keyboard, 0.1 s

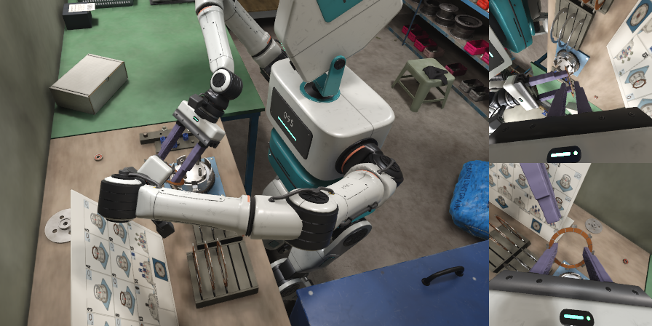R -163 682 582, -55 71 -43, -69 -10 72, 64. L -165 634 506, 3 71 71, -63 56 -54, 20. Base. Camera 855, 3 74 67, 100 -5 0

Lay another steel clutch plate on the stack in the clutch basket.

R> d4 f4 w7 i1 e2 l3 z3 L> d9 f4 w1 k3 e2 j1
